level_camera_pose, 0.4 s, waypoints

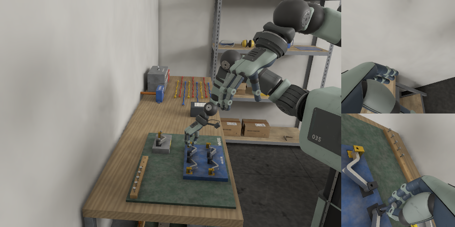R 112 656 1209, -2 100 -1, -94 -2 -34, 4, tips 12 31 104, 20 47 105, 5 48 105, -8 36 46. L 156 198 570, 0 100 0, 90 0 43, 81, tips 13 10 103, 18 -89 104, 3 -89 105, -11 -90 102. Base. Camera 1613, 1 38 93, 100 -2 0
R528664552498600499406498466004t500500500i500500500m500500500r500500500 L539549393500600500590500543081t500500500i500500500m500500500r500500500 B500500500

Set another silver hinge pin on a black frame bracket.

R528665552498600499406498466000t501509497i499496499m500494497
